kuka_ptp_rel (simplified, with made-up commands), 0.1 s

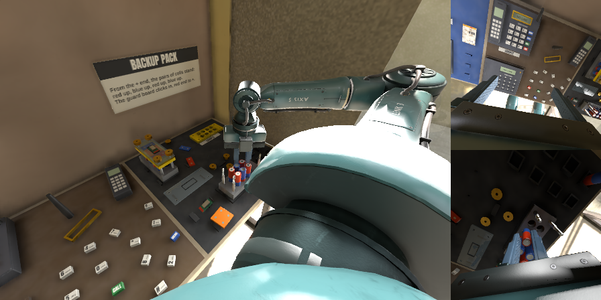R joints 62 103 -66 130 -88 83 -102, 281 -415 68, 0 0 -100, -77 -64 0, 23. L joints 126 25 -103 82 -58 97 -124, 467 104 283, 0 0 -100, 0 -100 0, 110. Torso joints 263. Base. Head -53 39. Camera 81 -68 440, 47 -62 -63, -80 -61 0

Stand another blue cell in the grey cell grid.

R: PTP_REL {A1 0.45, A2 0.11, A3 0.97, A4 -0.02, A5 0.87, A6 1.12, A7 -0.10}
R: GRIP(31.9)
